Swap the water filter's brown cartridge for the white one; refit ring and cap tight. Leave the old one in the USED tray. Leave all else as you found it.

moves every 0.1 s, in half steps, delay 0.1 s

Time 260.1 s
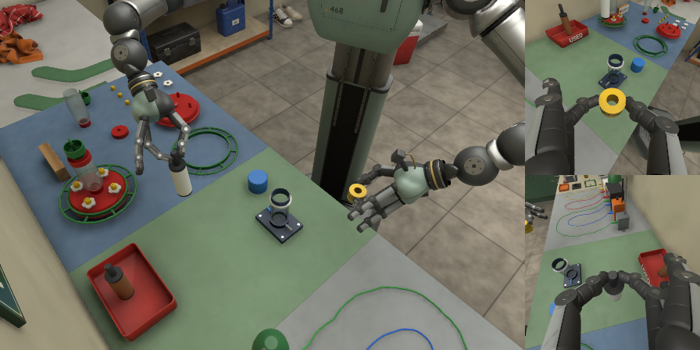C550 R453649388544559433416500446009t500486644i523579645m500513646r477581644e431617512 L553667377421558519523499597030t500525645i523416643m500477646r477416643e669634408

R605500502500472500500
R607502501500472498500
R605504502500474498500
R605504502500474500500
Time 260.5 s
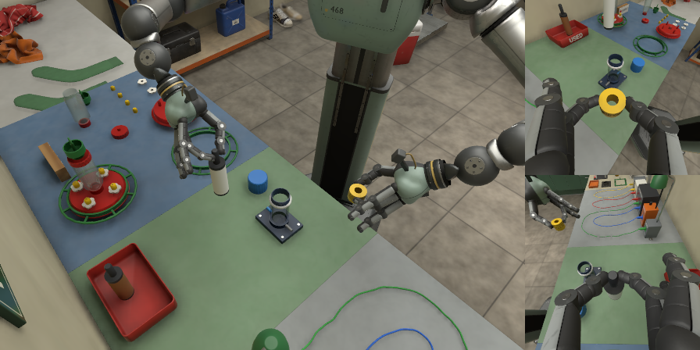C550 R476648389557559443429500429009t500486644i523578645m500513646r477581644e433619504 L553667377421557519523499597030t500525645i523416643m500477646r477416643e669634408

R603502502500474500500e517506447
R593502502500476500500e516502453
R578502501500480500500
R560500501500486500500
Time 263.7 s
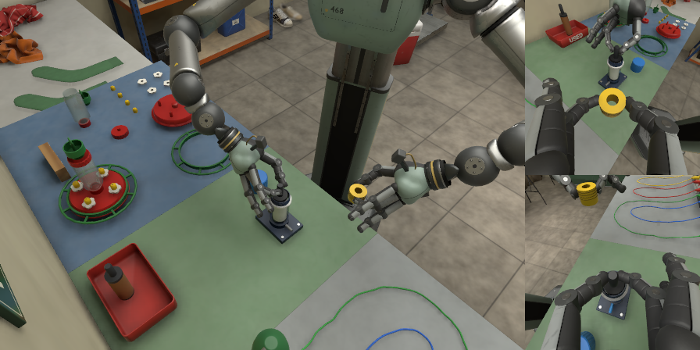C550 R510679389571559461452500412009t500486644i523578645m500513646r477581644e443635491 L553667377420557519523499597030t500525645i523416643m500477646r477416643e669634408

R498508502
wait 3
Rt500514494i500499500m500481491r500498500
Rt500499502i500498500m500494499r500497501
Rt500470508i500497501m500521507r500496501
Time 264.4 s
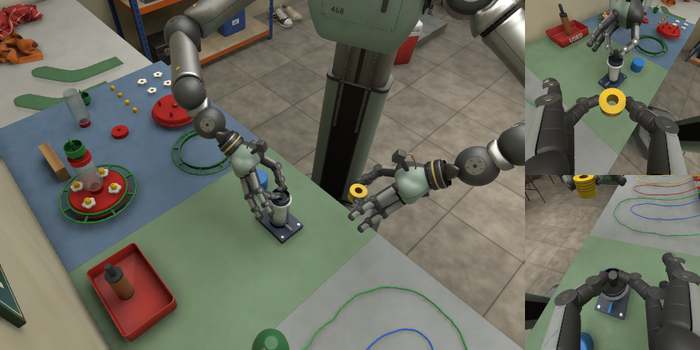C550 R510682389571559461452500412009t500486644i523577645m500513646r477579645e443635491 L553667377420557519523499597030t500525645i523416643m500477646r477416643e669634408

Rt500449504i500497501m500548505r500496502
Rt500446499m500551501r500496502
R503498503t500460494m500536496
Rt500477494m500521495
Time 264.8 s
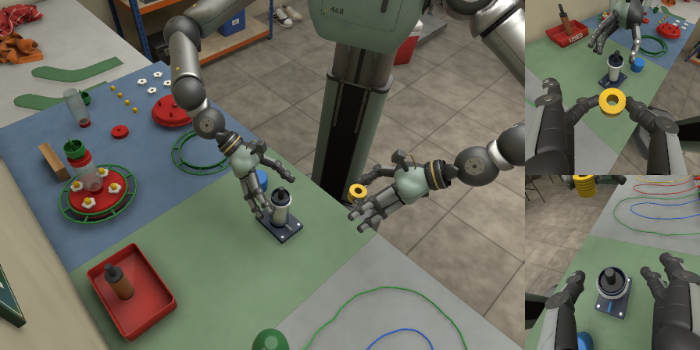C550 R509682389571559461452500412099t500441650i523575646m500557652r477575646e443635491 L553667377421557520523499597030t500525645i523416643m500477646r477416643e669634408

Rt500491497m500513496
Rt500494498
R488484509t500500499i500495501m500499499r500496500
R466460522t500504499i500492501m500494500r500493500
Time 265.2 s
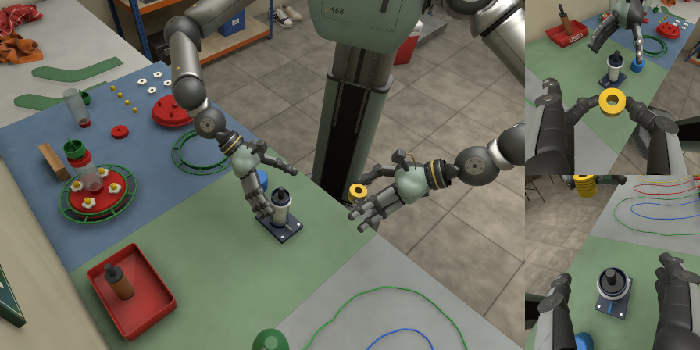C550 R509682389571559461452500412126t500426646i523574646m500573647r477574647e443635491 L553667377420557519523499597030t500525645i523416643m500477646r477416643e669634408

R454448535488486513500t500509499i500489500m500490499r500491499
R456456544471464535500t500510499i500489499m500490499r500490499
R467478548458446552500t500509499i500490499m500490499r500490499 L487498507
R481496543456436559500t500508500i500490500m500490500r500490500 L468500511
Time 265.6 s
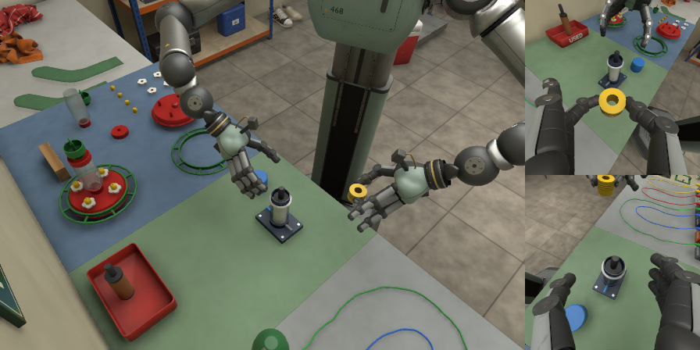C550 R500673397566566464470479407107t500436645i523561647m500561647r477562647e437628496 L552667377421557519523499597030t500525645i523416643m500477646r477416643e669634408

R492510537459430558500t500506500i500495500m500495500r500495500 L447502518
R497516533463428555500t500506500i500494500m500495500r500494500 L427502522
R499520533464422553500t500507499m500496500r500495500e499464476 L416502527
R497520533468420550500t500501500i500496500m500496500 L416500527
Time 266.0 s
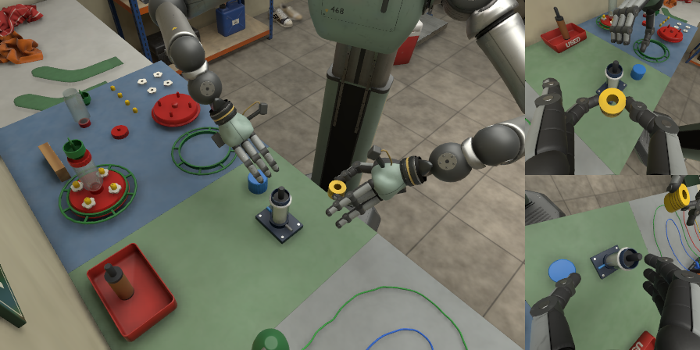C550 R498676405551582473535451420093t500443645i523553646m500553646r477554646e435619495 L539668381420557520524499597030t500525645i523416643m500477646r477416643e661639405

R499518535472418549500t500497499i500498500m500499500r500498500e503462469 L416500527
R501518534476414548500t500499500m500499500e506454462 L416502529
R501518533481412543500t500504500e509448457 L426504524
R501520533486410540500t500510500i500496500m500495500r500495500e513440454 L439506520
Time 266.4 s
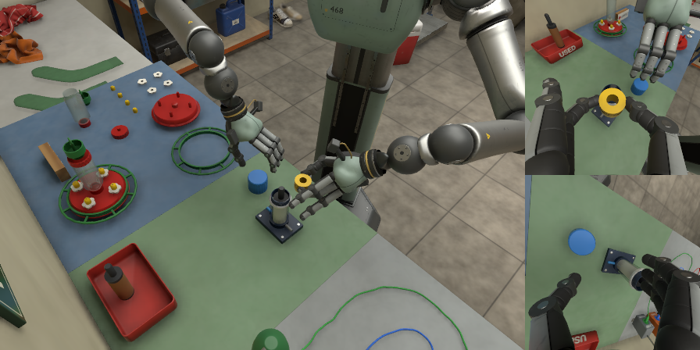C550 R497681412533593482588463472090t500443645i523550646m500551646r477551646e435610489 L520668387421557520524499597030t500525645i523416643m500477646r477416643e646644401

R501524531492410539500t500503500i500500501m500499500r500499500e520442451 L452506515
R502530528496408536500t500501500i500501500e527462445 L468506511
R504536526499410533500m500502500r500502500e532462440 L483510508
R503540522502420528500e533472444 L495514505
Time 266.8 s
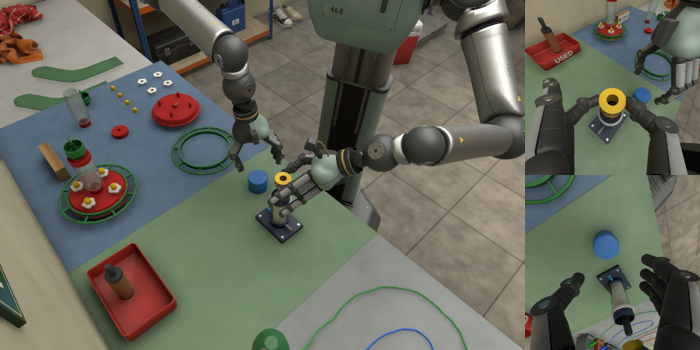C550 R496688419514599494591489539083t500448645i523550647m500549646r477549646e439599480 L511671389421557519523499597030t500525645i523416643m500477646r477416643e636647399

R503536512502436520500e531486452 L500512502
R502540510505450515500e528508459 L503518503
R501528506504466509500e520508471 L500518502
L501526504
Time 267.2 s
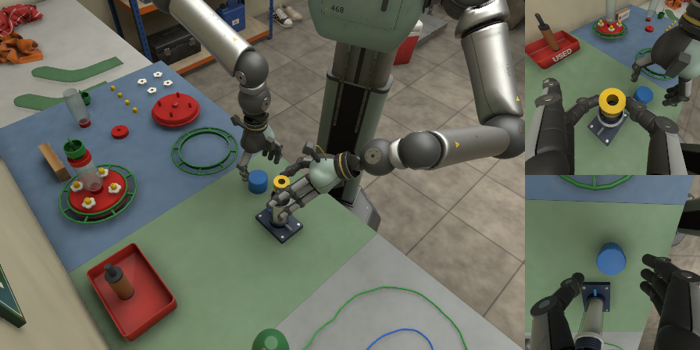C550 R496696421501600500565499576085t500448645i523551646m500550646r477550646e445595469 L511674389420557519523500597030t500525645i523416643m500477646r477416643e636648401

R500498500 L498524502
L503532503
L503534503
hold
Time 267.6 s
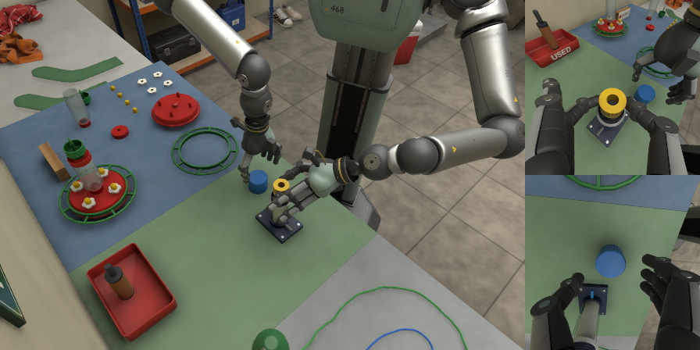C550 R496697421501600500563500578085t500448645i523551646m500550646r477550646e446596468 L510677389420556519523500597030t500525645i523416643m500477646r477416643e636649402

hold
hold
hold
L503510503t500479493i500497498m500536482r500497498
L503504503t500500499i500499500m500501500r500499500
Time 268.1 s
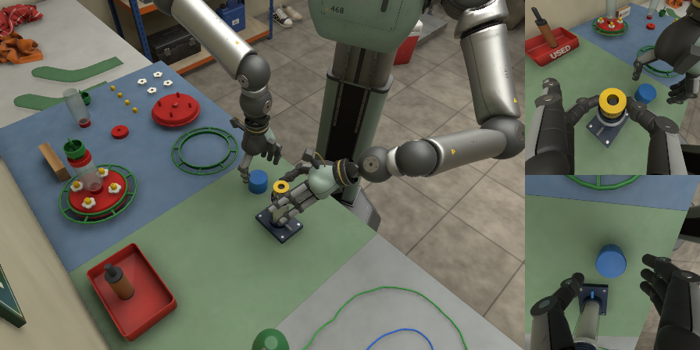C550 R496697421501600500563499577085t500448645i523551646m500550646r477550646e446596468 L510678389420557519523500597030t500525645i523416643m500477646r477416643e636650402

L501502504t500501500m500500501
L501498504
L503490503t500499500m500501500
R501498504 L502480502t500501500m500500499
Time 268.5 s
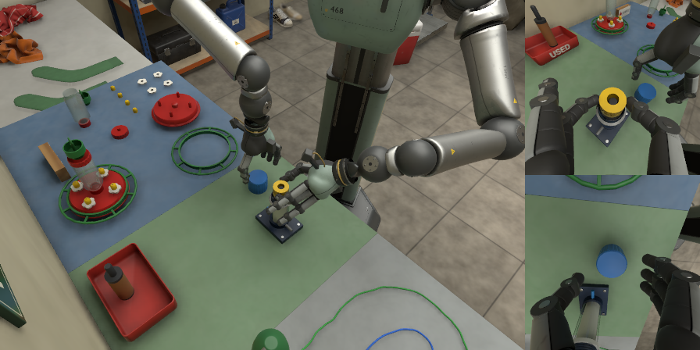C550 R496697421501600500563499577085t500448645i523551646m500550646r477550646e446596468 L510678389420557519523499597036t500528645i523416643m500474647r477416643e636650402

L502474502t500503500i500497498m500498499r500497498
L502476502m500497499
L502486502i500495497m500498500r500495497
Lt500501500i500490493r500490493
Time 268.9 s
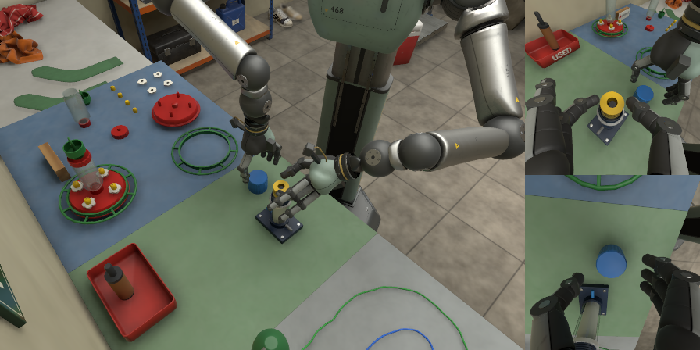C550 R496697421501600500563499577085t500448645i523551646m500550646r477550646e446596468 L511674389420557519523500597040t500530645i523414642m500472646r477414642e636648401

Li500490493r500490493
Li500494496r500494496
Lt500498500i500490492m500501500r500490492
Lt500495500m500505500
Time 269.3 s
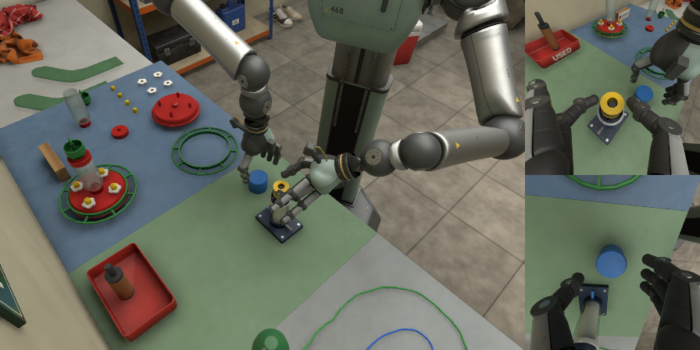C550 R496697421501600500563499577085t500448645i523551646m500550646r477550646e446596468 L511674389420557519523500597041t500530645i523405635m500472646r477405635e636648401

hold
Lt500495500m500505500
Lt500495500m500505500
L500504502t500495498m500507498
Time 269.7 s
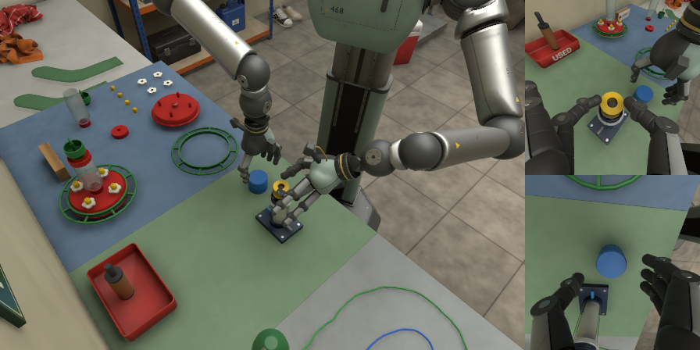C550 R496697421501600500563499577085t500448645i523551646m500550646r477550646e446596468 L511674389420557519523500597031t500525645i523398630m500477646r477398630e636648401

L500512502t500483494i500502502m500525490r500502502
L501520504t500499500i500500499m500501500r500500499
L501528506t500495499i500501501m500509498r500501501
L503538505t500489496i500504503m500518493r500504503
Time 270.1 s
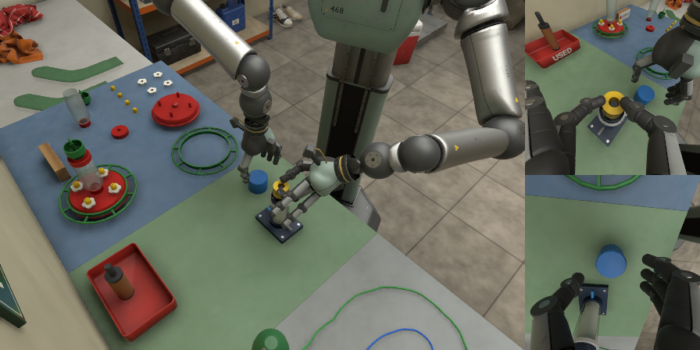C550 R496697421501600500563499577085t500448645i523551646m500550646r477550646e446596468 L511675389420557519523500597020t500520644i523399631m500482645r477399631e636649401

L501544504t500485495i500506505m500523490r500506505
L501542504t500487496i500507506m500520492r500507506
L501536506t500488496i500506505m500519493r500506505
L503534505t500489497i500506504m500517494r500506504
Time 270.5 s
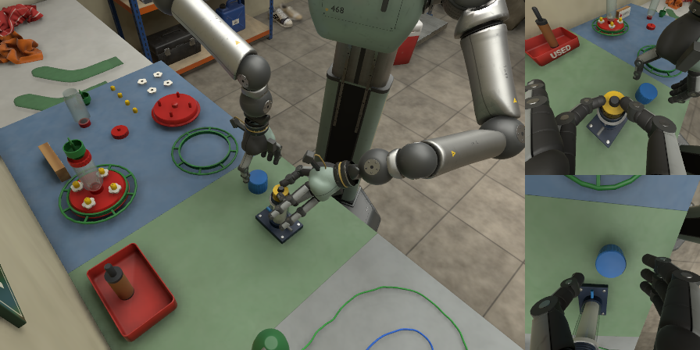C550 R496697421501600500563499577085t500448645i523551646m500550646r477550646e446596468 L511679389419556519523500597020t500520644i523405636m500483645r477405636e636651403

Lt500490497m500516494
Lt500491497i500503502m500515494r500503502
Lm500514495
R500502500t500503500i500498500m500498500r500498500 L503530505t500492498i500496497r500496497
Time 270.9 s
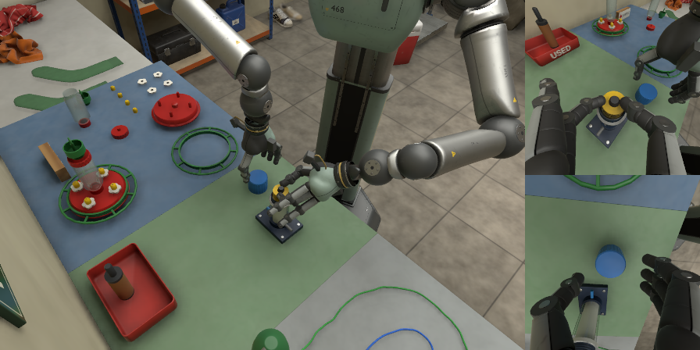C550 R496697421501600500563499577085t500448645i523551646m500550646r477550646e446596468 L511679389419555519523500597020t500520643i523414642m500482645r477414642e636651403

R498514498t500506500i500494500m500494500r500494500 L503512505t500501500i500493495m500504499r500493495
R498526498t500510500i500491500m500491500r500491500 L503494505t500516502i500492495m500486502r500492495
R498536500t500511500i500489500m500489500r500489500 L501490506t500526502i500487490m500474502r500487490
R500540502i500489500m500489500r500488500 Lt500528501m500471501
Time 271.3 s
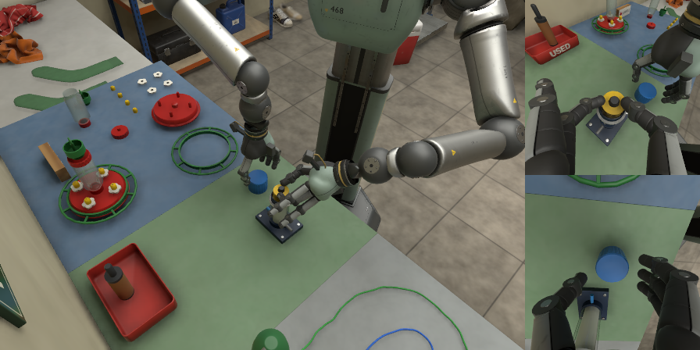C550 R495701421501600500563499577072t500454645i523544646m500544646r477544646e447598468 L511679389420557519523499597030t500525644i523409639m500478646r477409639e636650402

R501540504t500506500i500488500m500488500r500488500 L501494504t500519500i500493495m500482500r500493495
R500536502t500505500i500488500m500488500r500488500 L505494503t500509499i500494495r500494495
R500528500t500508500i500489500m500489500r500490500 L516482499
R498522500t500500499i500495500m500501500r500495500 L533468493
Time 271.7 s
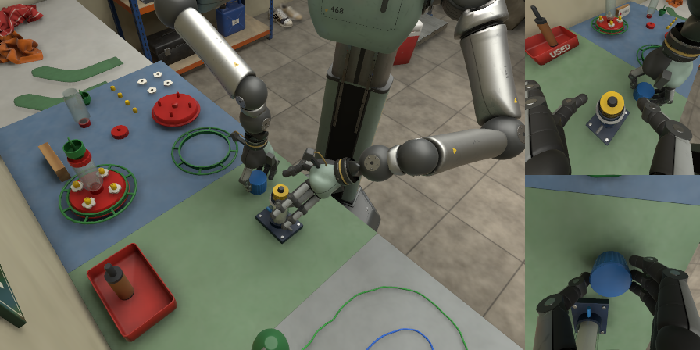C550 R495710421501600500563499577054t500460645i523531646m500532647r477530646e448604467 L511678389420557519523500597075t500547645i523400631m500455647r477400631e636650402

R498514502t500501500i500499500m500499500r500500501 L554458486i500498498r500498498
Rt500510498i500497499m500493498r500497499 L570454485
Rt500521496i500492498m500487498r500492498 L578464483r500498498
Rt500528492i500488496m500483496r500487496 L582478480i500497497r500497497
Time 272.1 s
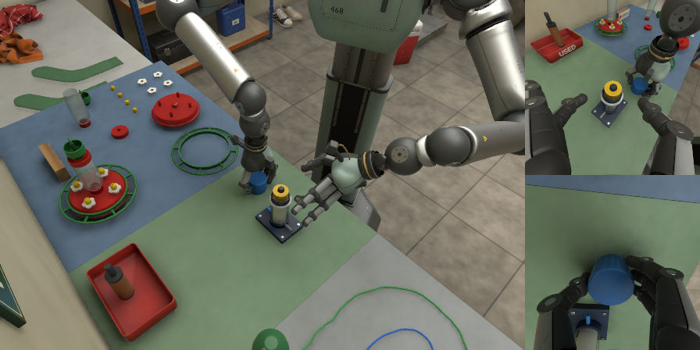C550 R495712420501600500563499578053t500462645i523526646m500533647r477526646e448605467 L524669386420557519523500597075t500547645i523400631m500455647r477400631e645645402

Ri500489497m500481496 L585488475e568468510
Rt500527492i500487497m500479495r500487497 L585496475
Rm500478495 L576498481
R500494502500498502500 L566498484
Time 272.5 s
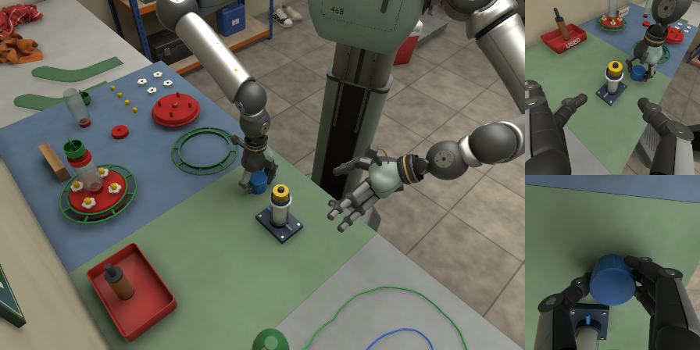C550 R495712420501600500563499578051t500465644i523525646m500533647r477525646e448606467 L542667380420557519523500597075t500547645i523400631m500455647r477400631e660639404

R500478502500490500500 L550500487
R500456502500478500500 L537498490
R498432502498456500500e496446499 L520498498
R500416502498434500500
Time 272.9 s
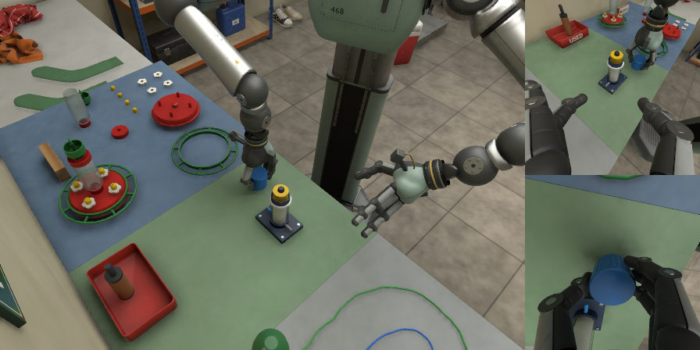C550 R495706420500600500553500585051t500465644i523525646m500533647r477525646e448602467 L553667377420557519523499597075t500547645i523400631m500455647r477400631e669634408

R500408502500416498500
R500406502500406498500
R500408502500402500500
R503410497500400500500e515408505
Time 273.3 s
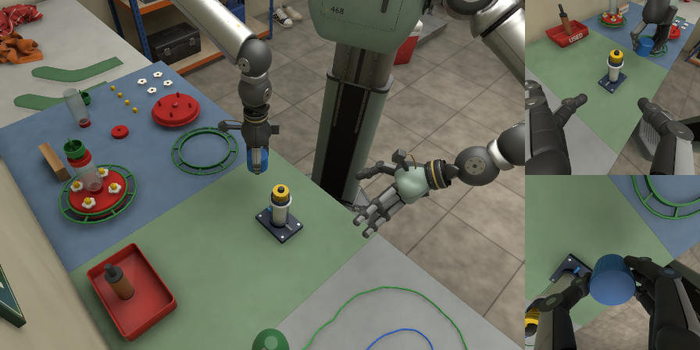C550 R495685420500600500490500599051t500465644i523525646m500533647r477524646e446587469 L553667377420557519523499597075t500547645i523400631m500455647r477400631e669634408

R509424484500402500500e527414494
R514438470498400498500e534436486
R523460454500402498500
R529476436500402500500
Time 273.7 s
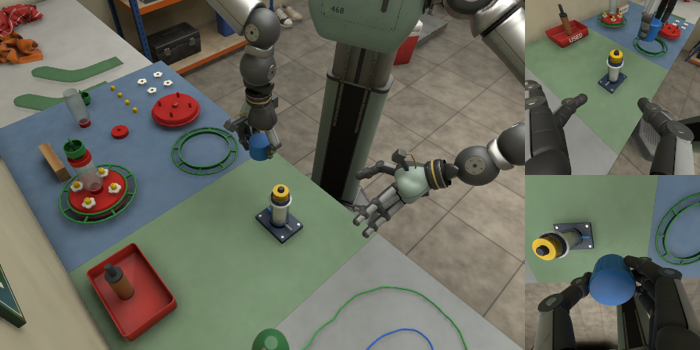C550 R498670415500600500425500566051t500465644i523525646m500533647r477524646e451570468 L553667377420557519523499597075t500547645i523400631m500455647r477400631e669634408

R533494425498404500500
R537504418498406498500
R535508427498418498500
R530506438498430498500
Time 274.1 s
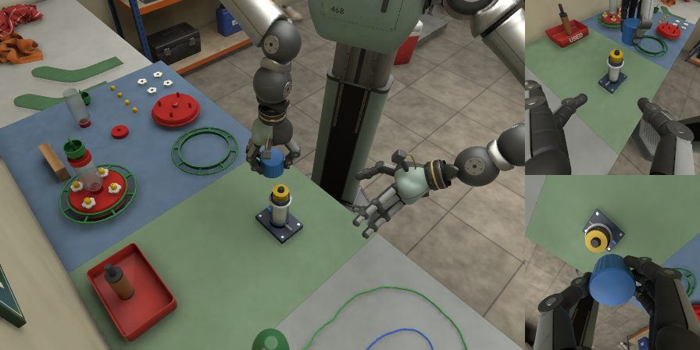C550 R505670398500600501400500501051t500465644i523525646m500533647r477524646e465567457 L553667377420557520523499597075t500547645i523400631m500455647r477400631e669634408

R521504455498446500500
R514502468498462500500
R505500487498480498500
R500498498
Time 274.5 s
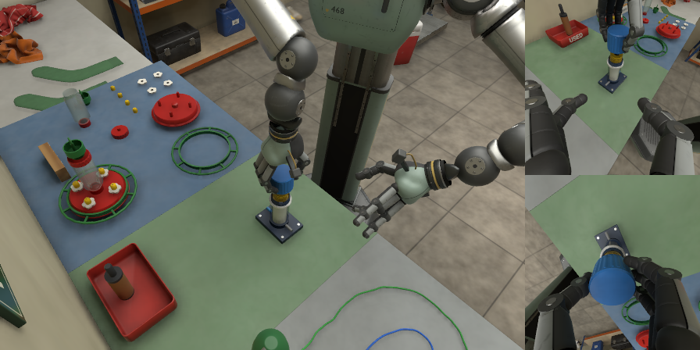C550 R510671388500600501407500464051t500465644i523525646m500533647r477524646e477567450 L553667377420557519523499597075t500547645i523400631m500455647r477400631e669634408

R497498505498500500500
R499498504
R501500504
R499510504
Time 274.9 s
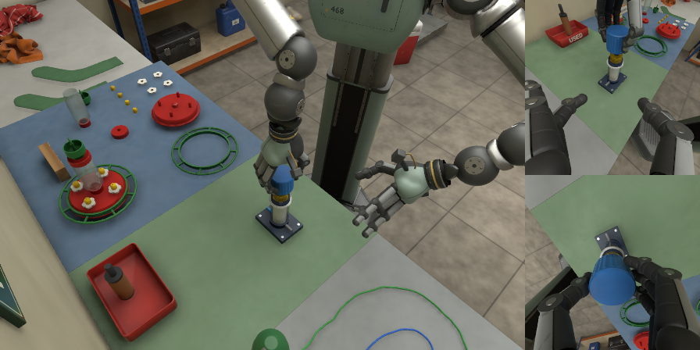C550 R510671388500600500407500464051t500465644i523525646m500533647r477524646e477567450 L553667377420557519523499597075t500547645i523400631m500455647r477400631e669634408

R497522507
R495526507
R497526505
R498526502
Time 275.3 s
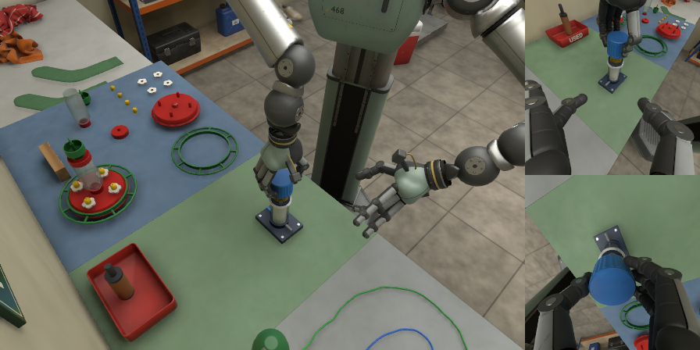C550 R510676389500600500407500464051t500465644i523525646m500533647r477524646e476569449 L553667377420557519523499597075t500547645i523400631m500455647r477400631e669634408

R500526502
R501520504
R499514504
R499510504
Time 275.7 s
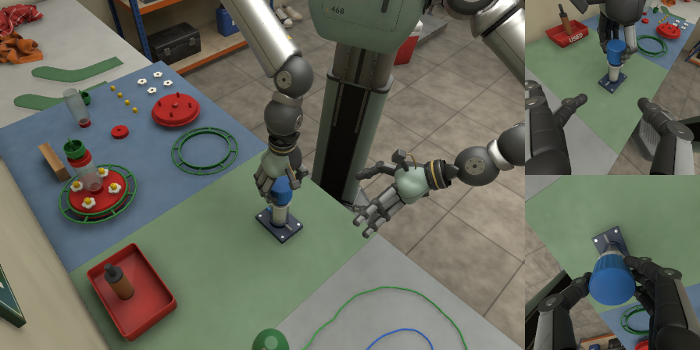C550 R510681388500600500407500464051t500465644i523525646m500533647r477524646e476573448 L553667377420557519523499597075t500547645i523400631m500455647r477400631e669634408

R499508504500504500500
R498504502500522500500
R498504502502544498500
R497504503502574498500
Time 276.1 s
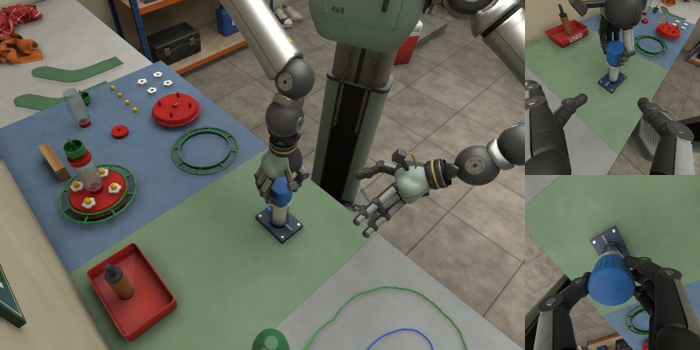C550 R510682389499600500403499475051t500464645i523524646m500533647r477524646e477574447 L553667377420557519523499597075t500547645i523400631m500455647r477400631e669634408

R497504503502598498500
R498504502502608498500
R497504503502610498500
R497504503502610498500
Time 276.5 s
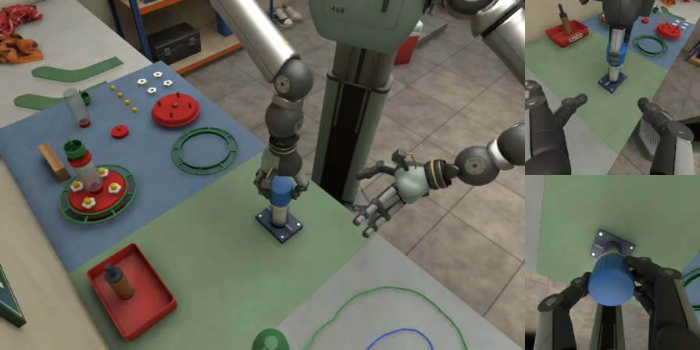C550 R510682389500600500410499544051t500464645i523524646m500532646r477524646e474579447 L553667377420557519523499597075t500547645i523400631m500455647r477400631e669634408

R497506503500610500500e494524499
R497506503500610500500e498516498
R497504503500610498500e500512498
R496504501500610498500e502510498
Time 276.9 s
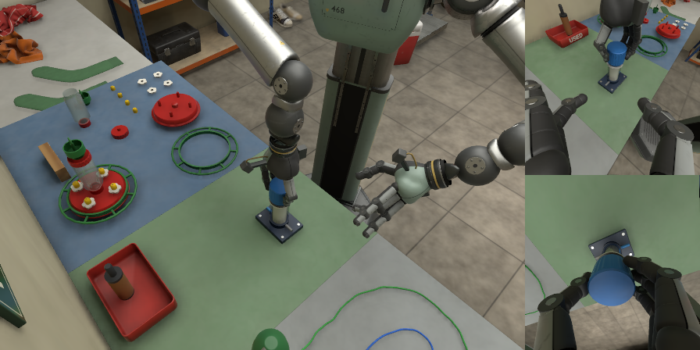C550 R510682389500600500471499596051t500464645i523524646m500532647r477524646e472584447 L553667377420557519523499597075t500547645i523400631m500455647r477400631e669634408

R496504501500610500500e500502500
R496504501500610500500e502508498
R496504501500610500500e503504497
R494504501500610500500e503504497
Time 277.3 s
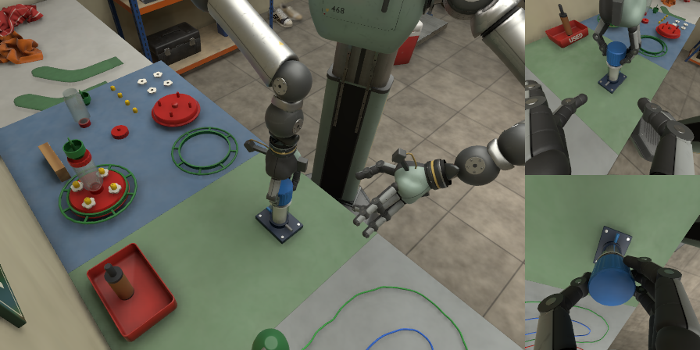C550 R510682389500600501550499586051t500464645i523524646m500533647r477524646e472584447 L553667377420557519523499597075t500547645i523400631m500455647r477400631e669634408

R495504503500610500500e503504497
R495504503500610500500e503502497
R495504503502610502500e503506497
R495504503502610502500e503506497
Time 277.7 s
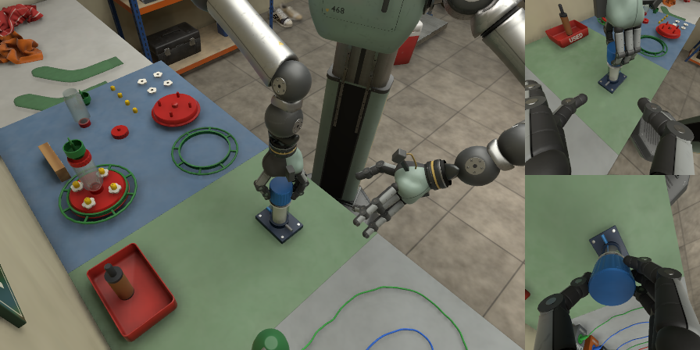C550 R510682389501600500598499522051t500464644i523524646m500533647r477524646e471584447 L553667377420557519523499597075t500547645i523400631m500455647r477400631e669634408

R495504503500610502500e503506497
R495504503500612502500e505500497
R495502503502608500500e505500497
R497502503502610500500e505502497
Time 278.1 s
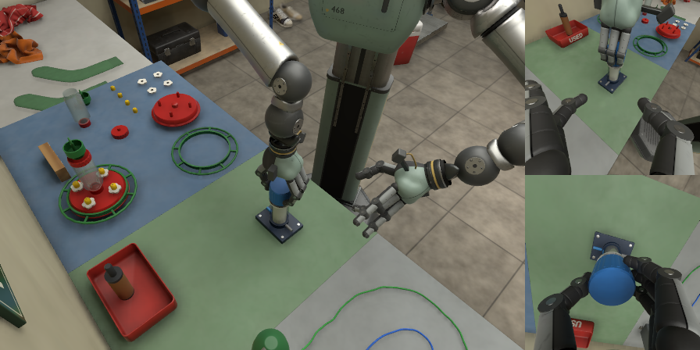C550 R510682388500600500583500444051t500464644i523524646m500533647r477524646e472584447 L553667377420557519523499597075t500547645i523400631m500455647r477400631e669634408

R497502505502610502500e502510498
R497500505502610502500e503504497
R497500505502604500500
R497500505502580500500
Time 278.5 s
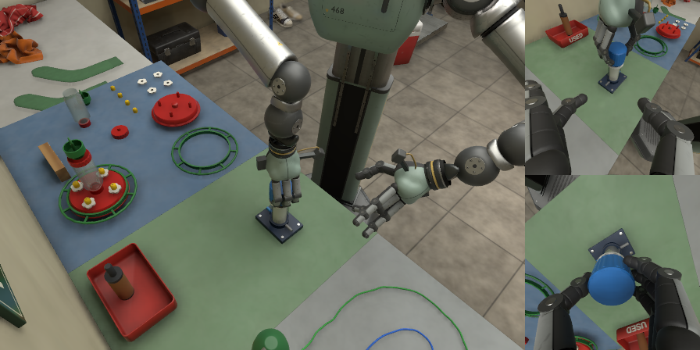C550 R510682388500600500516500401051t500464644i523524646m500533647r477524646e471584447 L553667377420557519523499597075t500547645i523400631m500455647r477400631e669634408

R497500505502550500500
R497500505502522502500
hold
R499500504502500500500
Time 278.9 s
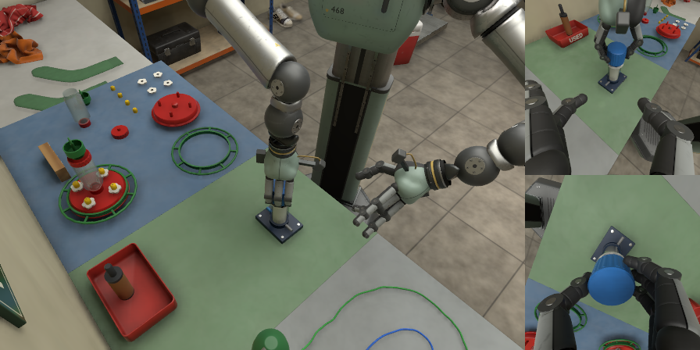C550 R510682388500600500484500401051t500464644i523524646m500533647r477524646e470587448 L553667377420557519523499597075t500547645i523400631m500455647r477400631e669634408

hold
Rt500520496i500491498m500484497r500491498
Rt500507499i500497499m500494499r500497499
R497500505502502500500t500499500i500501500m500501500r500501500
R497500505502500500500e507494496
Ri500501500m500501500r500501500
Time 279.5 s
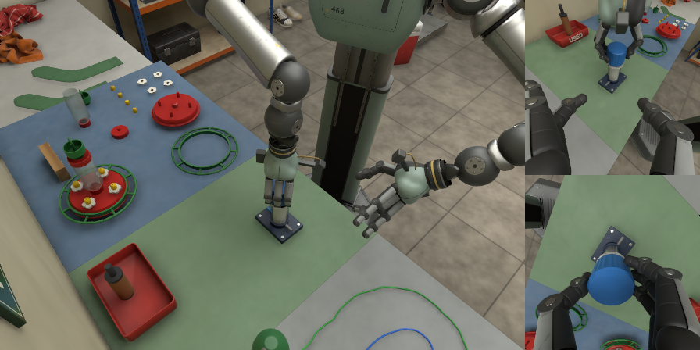C550 R510682388500600500483500401054t500462645i523525646m500534647r477525646e470587448 L553667377420557519523499597075t500547645i523400631m500455647r477400631e669634408

R499498504t500499500r500501500
R499498504500498500500t500497500i500503500m500502500r500503500e509492496
R499498504500484500500t500493500i500509500m500506500r500509500e510478498
R499496504500462500500t500491500i500517500m500509500r500516500
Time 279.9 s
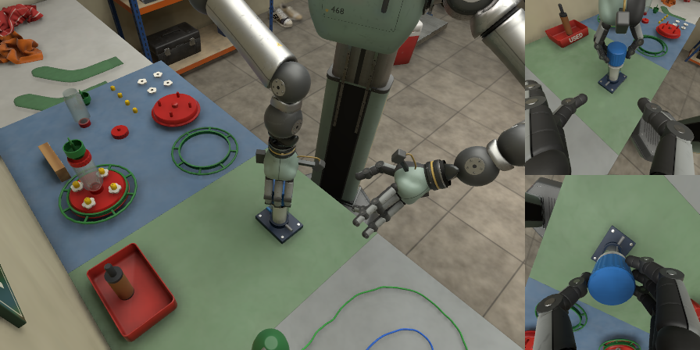C550 R510682389500600500485500401057t500461645i523528646m500536647r477527646e471585447 L553667377420557520523499597075t500547645i523400631m500455647r477400631e669634408

R500496502498432500500t500494500i500515500m500506500r500513500
R500498502498404498500t500498500i500508500m500502500
R498498502498394498500t500501500i500502500
R499498504500390500500t500502500i500499500
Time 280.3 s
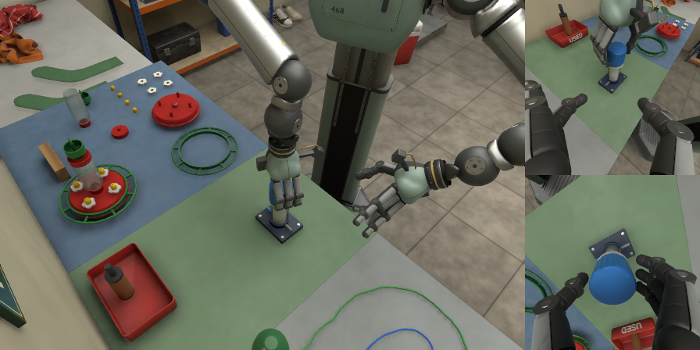C550 R510682389500600500541500409070t500455645i523542646m500542647r477541646e473581447 L553667377420557519523499597075t500547645i523400631m500455647r477400631e669634408

R501498504498390500500
R500496502498388498500e520470498
R498498502498390498500
R499498504498392500500
